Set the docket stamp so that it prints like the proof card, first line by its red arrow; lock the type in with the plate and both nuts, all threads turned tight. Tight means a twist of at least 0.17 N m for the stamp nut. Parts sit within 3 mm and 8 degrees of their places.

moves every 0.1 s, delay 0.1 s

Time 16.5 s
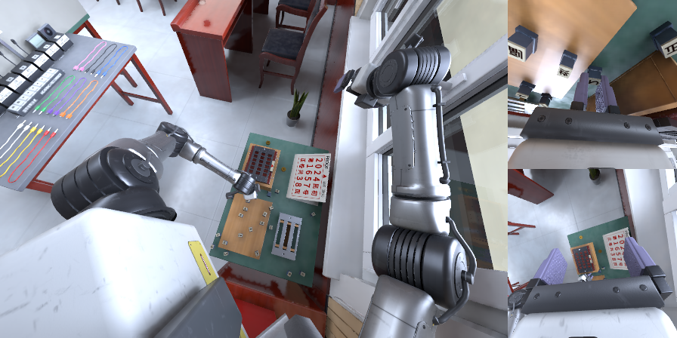C568 R572591347505582557591519464094e567579243 L499714305520598502488500599016e423632335 E557568

L500469501
L501458501500502500500e497482517
L503456503500510500500
L505462506500520500500
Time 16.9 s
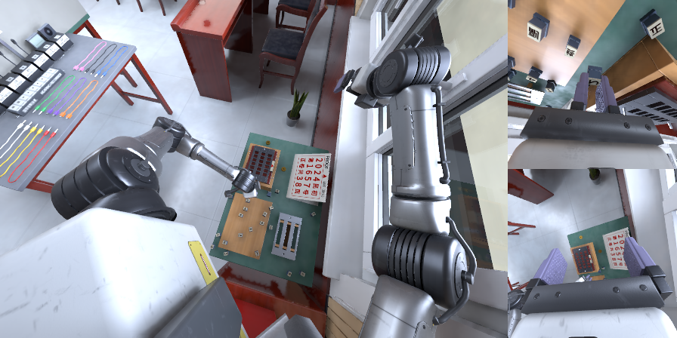C569 R571596340505582557591519464094e566583236 L498707298521598502488500599016e421632332 E557568

L508475510500534500500
L511487512500544500500
L513494515500550500500
L513496515499553500500
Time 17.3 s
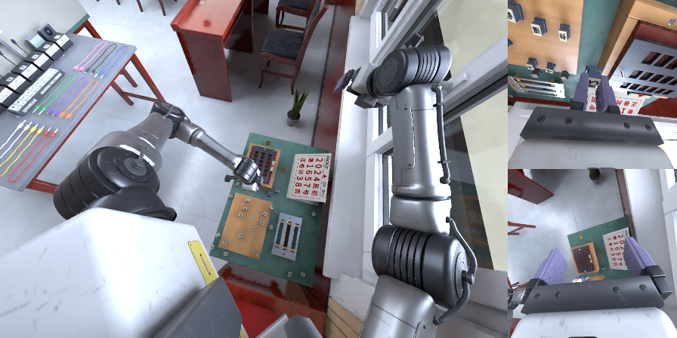C569 R571596340505582557591519464094e566583236 L501696302520598494532499595016e424623340 E557568

L513497516500555500500
L512498517500555500500
L512498516500554500500
L512499516500553500500
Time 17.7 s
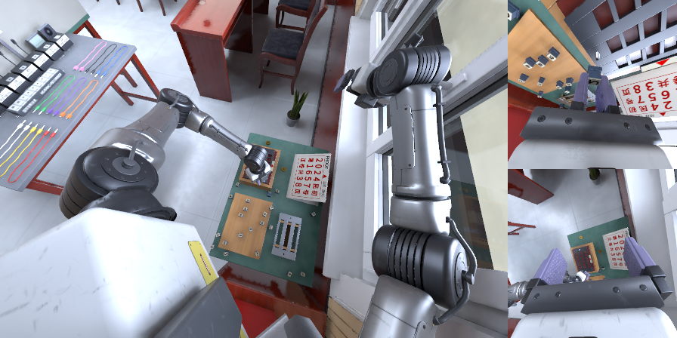C569 R571596340505582557591519464094e566583236 L507694308510598482588500547016e433616346 E557568

L510504514500546500500
L508509512500537500500
L504510507501523500500
L502507503501512500500
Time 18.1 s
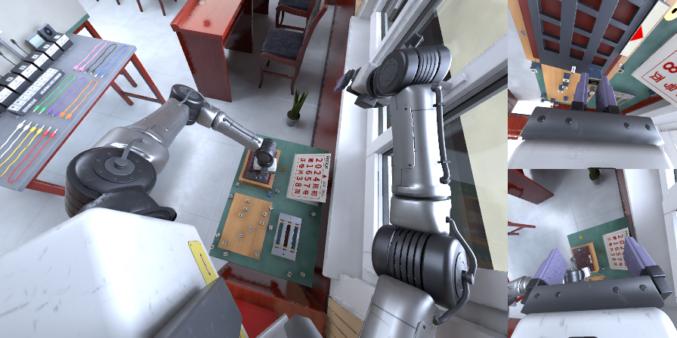C569 R571596340505582557591519464094e566583236 L511696314496598479599500484016e442615347 E557568

L500504501
hold
hold
hold
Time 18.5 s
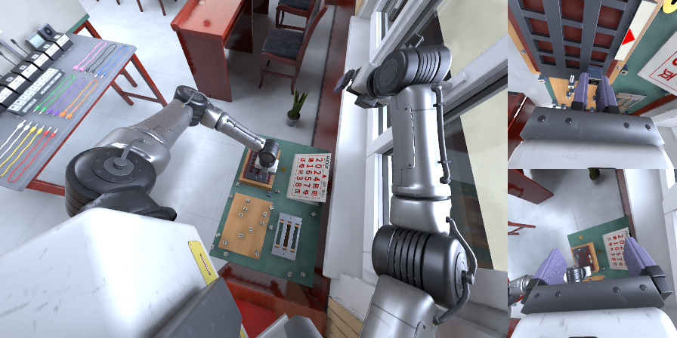C569 R571596340505582557591519464094e566583236 L511698315494598480596500473016e445616346 E557568

hold
L501500500497500498500
L501501499492500496500
L501502499491500496500
L500503500
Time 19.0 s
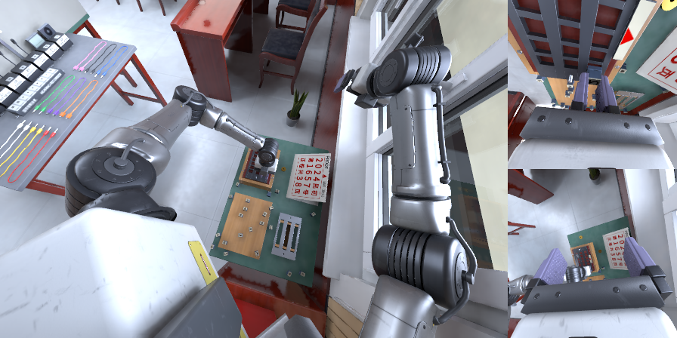C569 R571596340505582557591519464094e566583236 L512698315497597475596496473016e443616346 E557568

L500502501498500499500
L499502503
L498501504501500501500
L499501502505500502500
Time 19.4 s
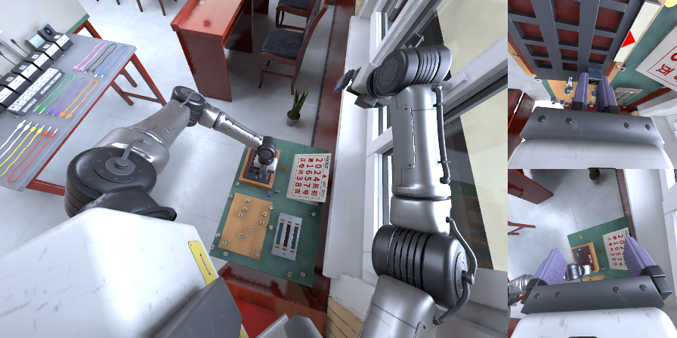C569 R571596340505582557591519464094e566583236 L511699315499595470596493473016e442616346 E557568

L500502500507500503500
L501503500507500502500
L501504499505500502500
L501503499
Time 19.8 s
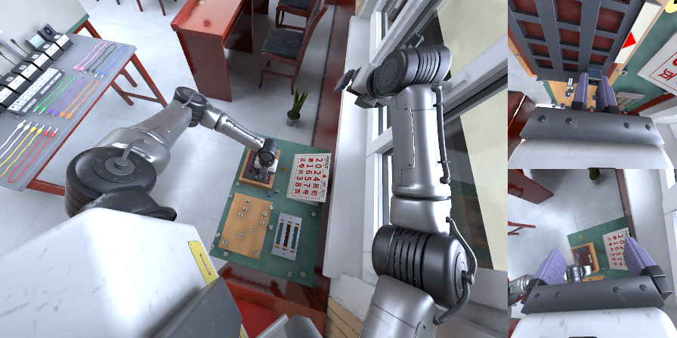C569 R571596340505582557591519464094e566583236 L511700315496597478596498473016e444616346 E557568

L501503499
hold
hold
L500501500500501500510
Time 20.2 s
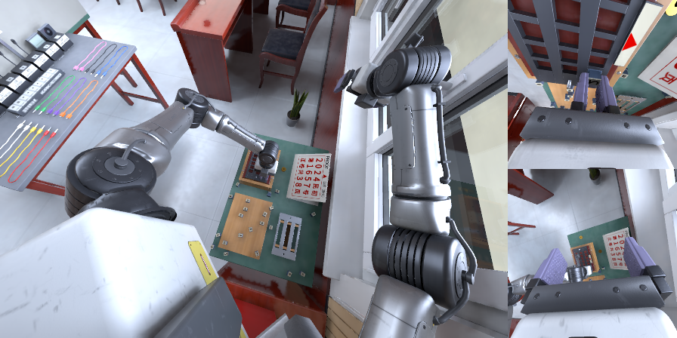C569 R571596340505582557591519464094e566583236 L512701315495598480596500473016e445617346 E557568

L500501500500501500508
L500501499500500500500
hold
L500500500
hold
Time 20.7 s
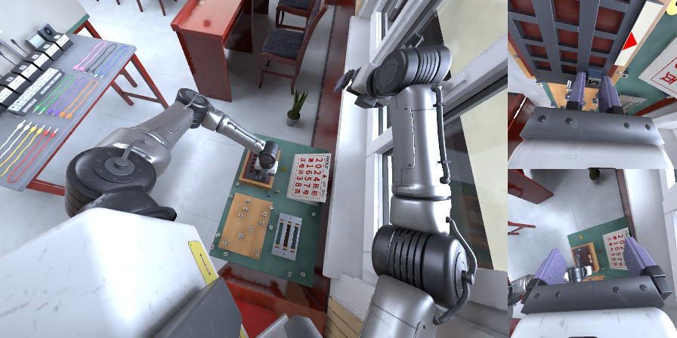C569 R571596340505582557591519464094e566583236 L512701315494598480596500473024e445617345 E557568

hold
hold
L501492501
L501483501500500500504
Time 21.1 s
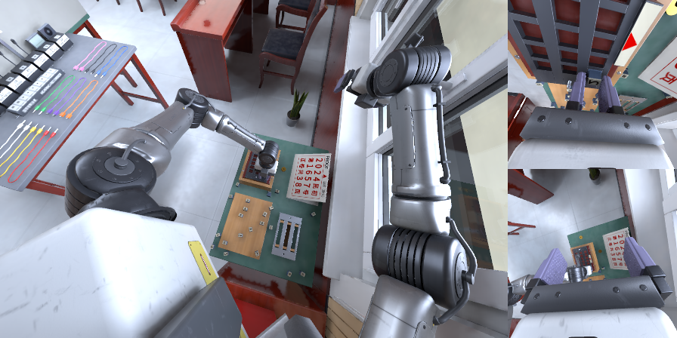C569 R571596340505582557591519464094e566583236 L512701315495598480596500473024e445617346 E557568

L506476499501501499500e502487507
L511476494503502499500e508490505
L522487486507504498500
L530503479510505497500
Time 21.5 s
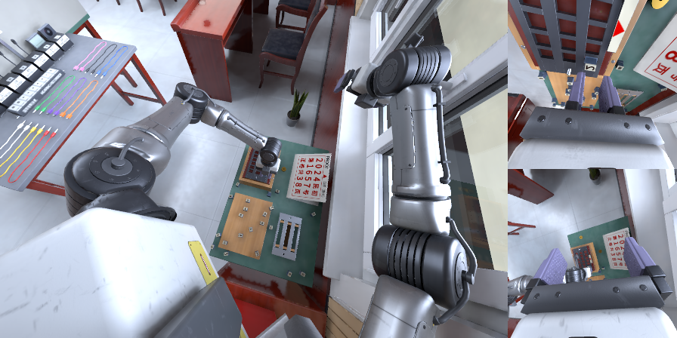C569 R571596340505582557591519464094e566583236 L514692314495598482596499472028e446613348 E557568

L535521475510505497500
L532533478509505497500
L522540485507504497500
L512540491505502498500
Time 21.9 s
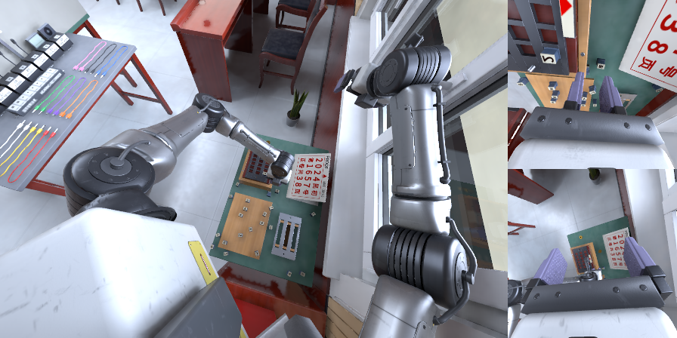C569 R571596340505582557591519464094e566583236 L527699306498600495594500465028e460621341 E557568

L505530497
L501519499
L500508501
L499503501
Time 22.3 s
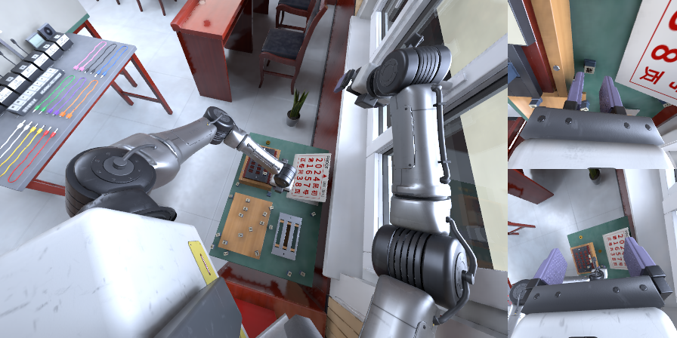C569 R571596340505582557591519464094e566583236 L530711303500600500593500463028e465627335 E557568

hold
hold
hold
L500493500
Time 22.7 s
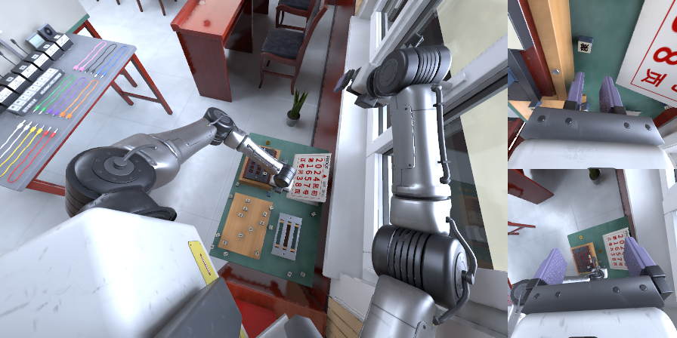C569 R571596340505582557591519464094e566583236 L530712303500600500593500463028e465628335 E557568

L500485501500497500496
L501478504502487499500
L502477506503476499500
L503485508505464500500
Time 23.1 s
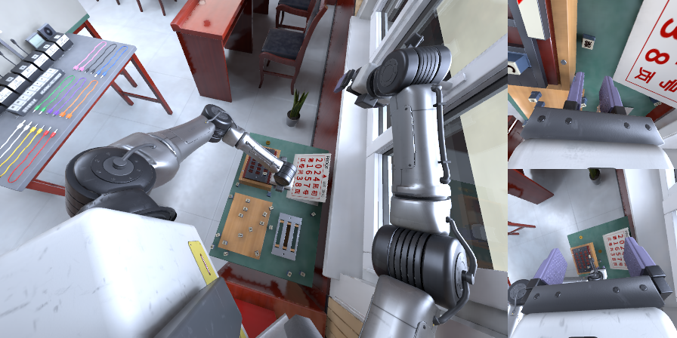C569 R571596340505582557591519464094e566583236 L530706304501600502597500475028e464626337 E557568

L503495511506454501500
L502502512506449501500
L502503512507447502500e503510491
L501504512506447504500
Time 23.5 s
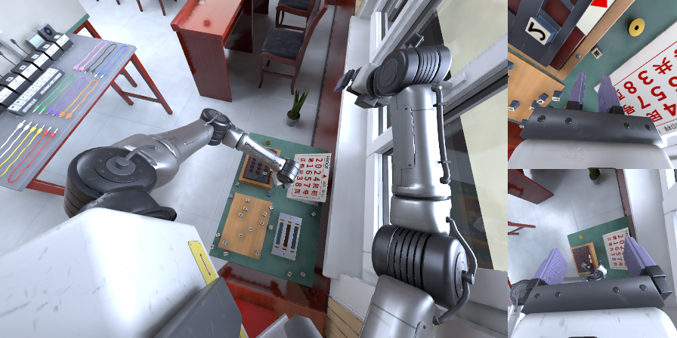C569 R571596340505582557591519464094e566583236 L531703309496600509592500539024e462629335 E557568

L502506511505448505500
L501515509504456505500
L500522506503466504500
L500521503502479502500
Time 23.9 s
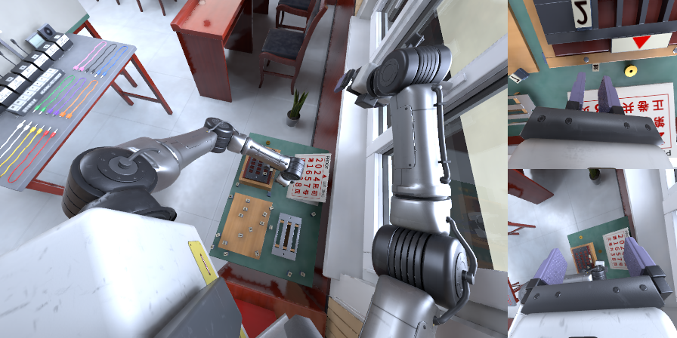C569 R571596340505582557591519464094e566583236 L532708313483598508547501588024e465633330 E557568

L500515502501490501500
L500508501
hold
hold
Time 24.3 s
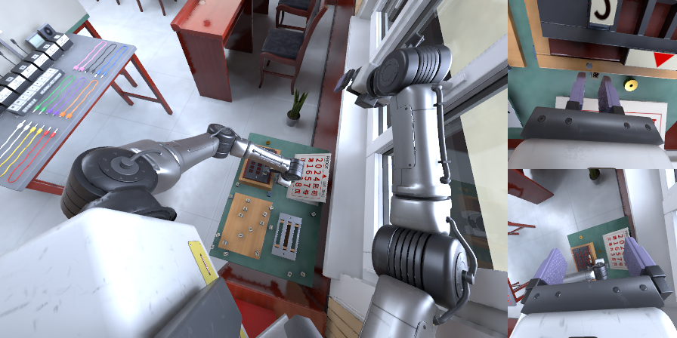C569 R571596340505582557591519464094e566583236 L532713314480598507534500594024e467637326 E557568

hold
hold
L500502502
L500503503500501500500
L499505503
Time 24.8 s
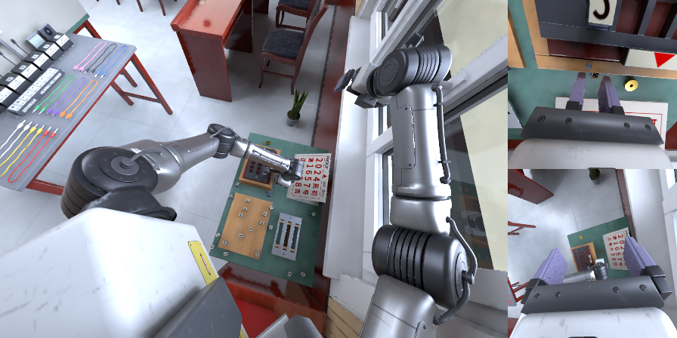C569 R571596340505582557591519464094e566583236 L532714314480598507534500594024e467637326 E557568

L499506503500501499500
L498509502
L497511502500501500500
L498511501
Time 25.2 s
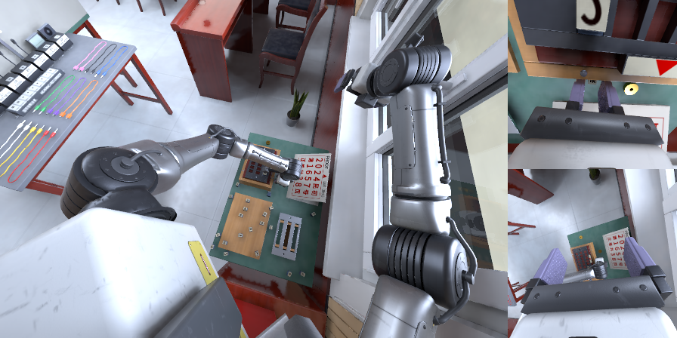C569 R571596340505582557591519464094e566583236 L531717315481598507536500593024e467637325 E557568

L499508501
hold
L500501500
hold
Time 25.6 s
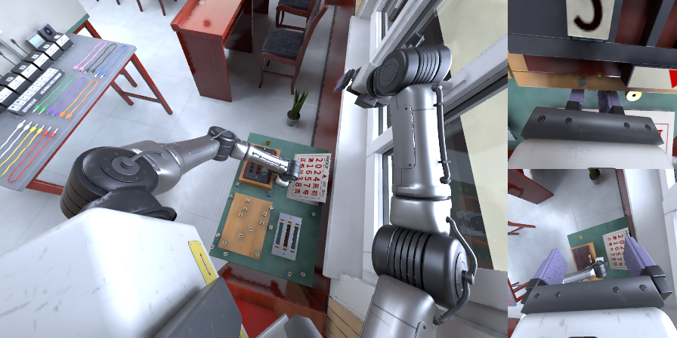C569 R571596340505582557591519464094e566583236 L531719315481598507536500593024e467638324 E557568

L500500500500500500483
hold
hold
hold
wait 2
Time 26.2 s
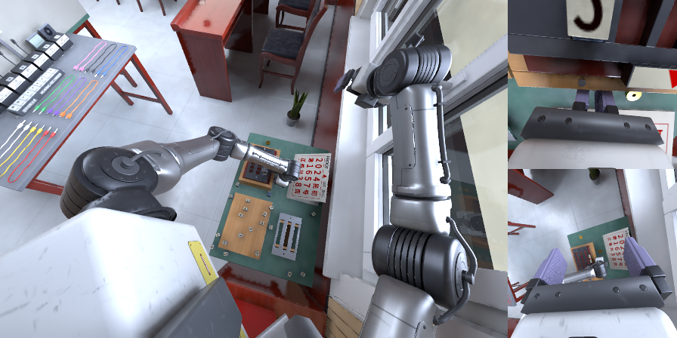C569 R571596340505582557591519464094e566583236 L531720315481598507536500593013e467638324 E557568

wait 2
L500494497500500500504
L500487493
L499484483
L498486472500499500500
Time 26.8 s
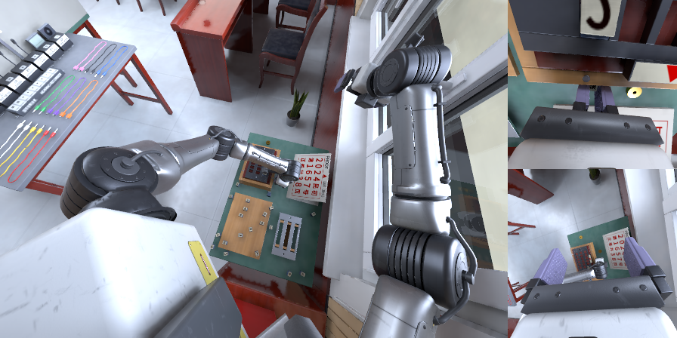C569 R571596340505582557591519464094e566583236 L531717314481598507536500593012e467638325 E557568

L497491457
L497496449499499500500
L497506454500499500500
L498515466e507510483
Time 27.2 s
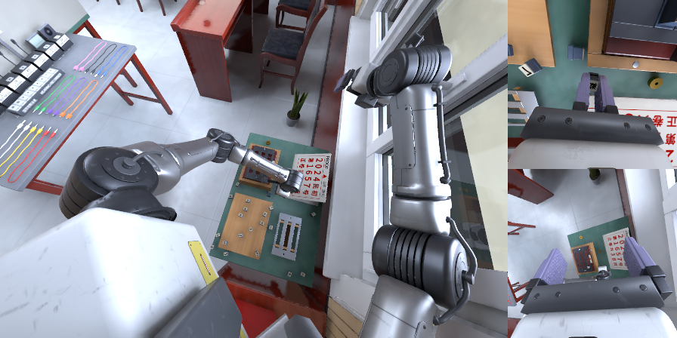C569 R571596340505582557591519464094e566583236 L530713299481598507535500594012e466640322 E557568

L498518480
L500514491
hold
L500503500
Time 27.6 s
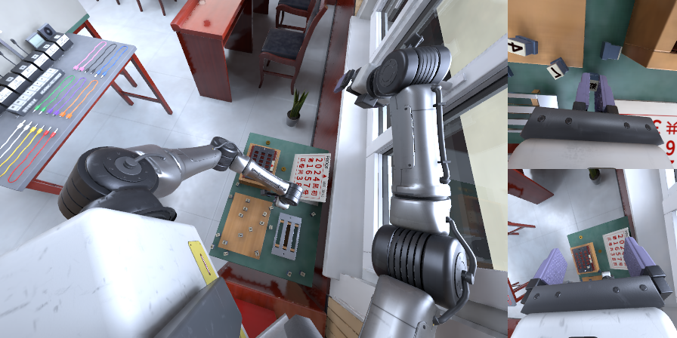C569 R571596340505582557591519464094e566583236 L529719289481598507534500594012e468644316 E557568

hold
hold
L500500500500500500510
L500500500500500500508
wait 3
